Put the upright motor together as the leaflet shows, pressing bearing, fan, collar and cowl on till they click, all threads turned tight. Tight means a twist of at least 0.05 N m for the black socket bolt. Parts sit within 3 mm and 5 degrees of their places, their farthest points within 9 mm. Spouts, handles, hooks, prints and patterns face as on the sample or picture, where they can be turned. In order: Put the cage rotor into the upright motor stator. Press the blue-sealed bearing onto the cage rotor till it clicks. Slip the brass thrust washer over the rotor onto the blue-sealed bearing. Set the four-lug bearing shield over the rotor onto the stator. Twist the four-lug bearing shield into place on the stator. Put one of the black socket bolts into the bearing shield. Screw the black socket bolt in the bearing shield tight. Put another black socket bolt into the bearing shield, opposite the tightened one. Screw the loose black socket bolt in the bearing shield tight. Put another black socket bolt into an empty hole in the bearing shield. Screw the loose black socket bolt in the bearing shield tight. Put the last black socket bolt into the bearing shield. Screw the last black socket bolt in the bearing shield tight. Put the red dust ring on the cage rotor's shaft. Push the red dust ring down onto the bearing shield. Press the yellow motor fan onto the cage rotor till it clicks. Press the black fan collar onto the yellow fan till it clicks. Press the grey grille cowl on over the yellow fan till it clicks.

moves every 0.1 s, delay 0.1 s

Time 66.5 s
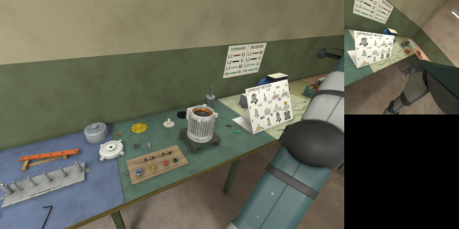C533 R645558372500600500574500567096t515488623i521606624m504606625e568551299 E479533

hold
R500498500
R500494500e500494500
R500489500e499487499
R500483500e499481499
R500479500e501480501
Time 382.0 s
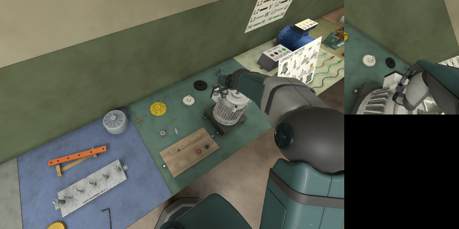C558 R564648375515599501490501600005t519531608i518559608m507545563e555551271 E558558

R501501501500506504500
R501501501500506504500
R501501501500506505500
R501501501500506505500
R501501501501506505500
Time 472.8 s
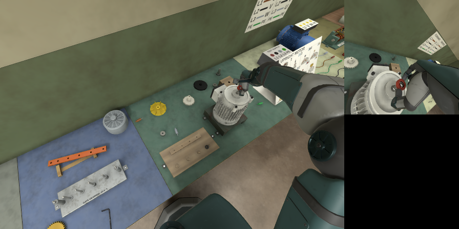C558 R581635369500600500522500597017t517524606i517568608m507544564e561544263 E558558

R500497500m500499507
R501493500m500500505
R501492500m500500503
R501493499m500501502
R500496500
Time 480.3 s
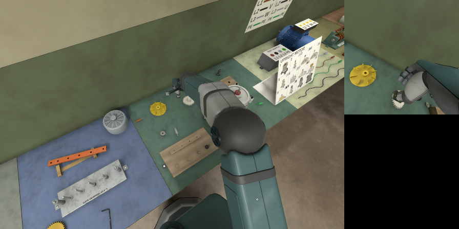C558 R505663384500600500478500598030t515524625i521569625m504570625e533566280 E558558

R457530504501493500500
R459532503501494500500
R461534503500495500500
R467534502500496500500
R475532502501497500500
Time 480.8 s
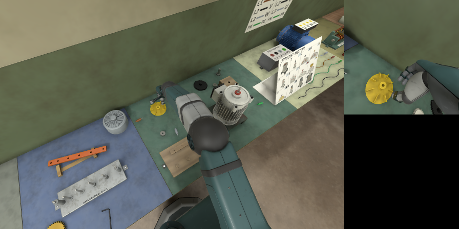C558 R483680386500600499467501594030t515524625i521570625m504570625e523584286 E558558

R484525501501498501500
R492518500
R497509500
hold
hold
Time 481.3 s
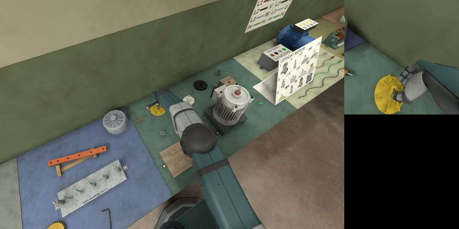C558 R477690387500600500465500594030t515524625i521570625m504570625e519597287 E558558

hold
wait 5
R500506499
R500512499
R500515500
R501514500
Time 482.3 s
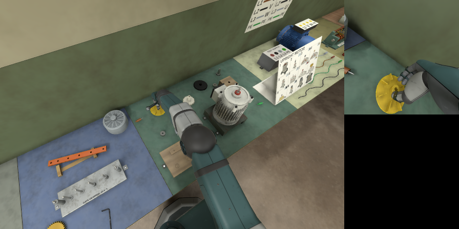C558 R477692386500600500465500594030t515524625i521570625m504570625e519598288 E558558

R501513499
R500511500
R500507500
hold
hold
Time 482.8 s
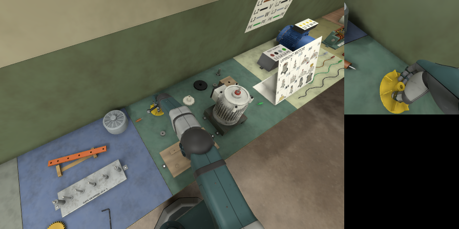C558 R477698386500600500465500594031t515524625i521570625m504570625e519604288 E558558

hold
Rt500506500i500496500m500495500
hold
Ri500496500m500495500
Rt500505500i500496500m500501500
Rt499505500i500496500
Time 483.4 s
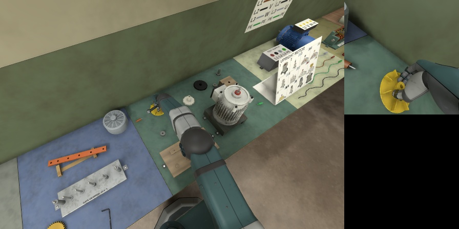C558 R477698386500600500465500594022t516529625i521566625m504566625e519604288 E558558

Rt499500500i500496501m500501500
Rt500504498i500498499m500496499
Rt502512496i499493497m500494498
Rt502515495i499493497
hold
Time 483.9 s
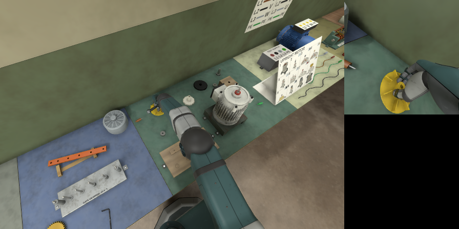C558 R477699386500600500465500594018t515531624i521563625m504566625e519604288 E558558

hold
R500496500t501512497m501495499
R500491500
R501485500
R503481499
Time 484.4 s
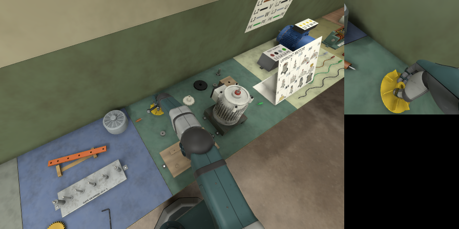C558 R477697386500600500465500594017t516532624i521563625m504566625e519602288 E558558

R508475498
R514469498500501500500
R522464497500503500500
R530462495499504500500t501513496i500493498m500494498
R536461494499505500500t501515495i500491497
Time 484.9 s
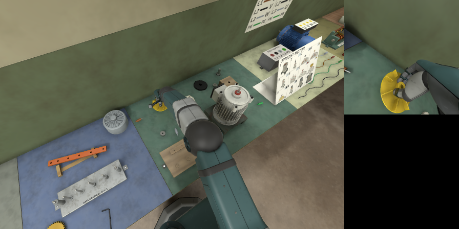C558 R483683385500600501467499594017t516532624i521563625m504566625e522587286 E558558

R539461493500505500500t502517494i500490497m500493497
R541462493500506500500t502518494
R543463493499506500500i499489496m500492497
R543464493499506500500t501518494
R544465493499506500500
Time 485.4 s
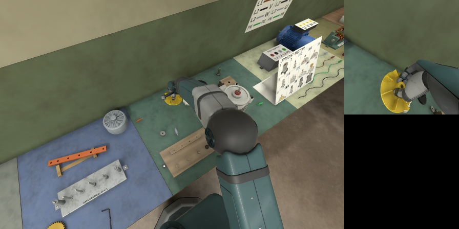C558 R504663382500600501477499597016t516533624i522562625m504566625e532566280 E558558

R545465494500507500500
R545465494500507500500
R545466493499507500500
R545467492499507499500
R546468492500507499500
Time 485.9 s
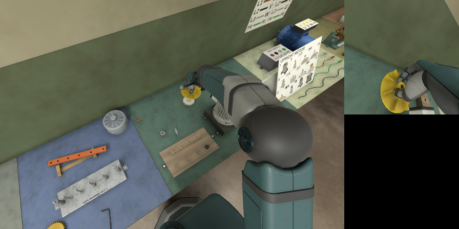C558 R527644378500600500490500599016t516533624i521562624m503565625e542552271 E558558

R547468493500507500500
R548470493499508500500
R549471493499508500500
R550474492500508500500
R551477491500509500500
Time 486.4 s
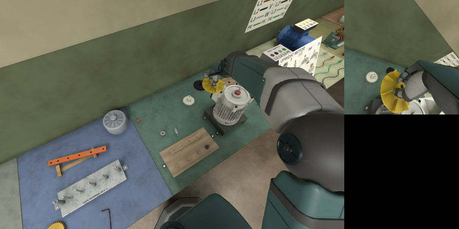C558 R551628374500600500504500600016t516533624i521562624m503565625e551543263 E558558

R549484492500508500500
R546493493500507500500
R538502494500506500500
R530509495500505500500
R519512496500503500500
